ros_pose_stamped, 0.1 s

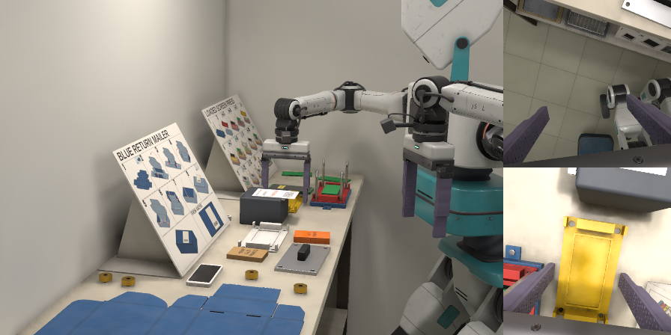R 392 -371 21, 0 0 -100, 91 -42 0, 106. L 290 300 148, 0 0 -100, 0 -100 0, 128. Base. Camera 922 1548 561, -21 -95 -22, -98 21 1
right_pose: {position: {x: 0.3916, y: -0.3715, z: 0.0209}, orientation: {x: -0.844, y: -0.537, z: 0.001, w: 0.001}}
right_gripper: {position: 0.1055}
left_pose: {position: {x: 0.2901, y: 0.3002, z: 0.1480}, orientation: {x: 1.000, y: 0.001, z: 0.000, w: 0.001}}
left_gripper: {position: 0.1280}
base: {forward: 0.0000, left: 0.0000, turn_left: 0.000}

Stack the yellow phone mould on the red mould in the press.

right_pose: {position: {x: 0.3916, y: -0.3715, z: 0.0149}, orientation: {x: -0.844, y: -0.537, z: 0.000, w: 0.001}}
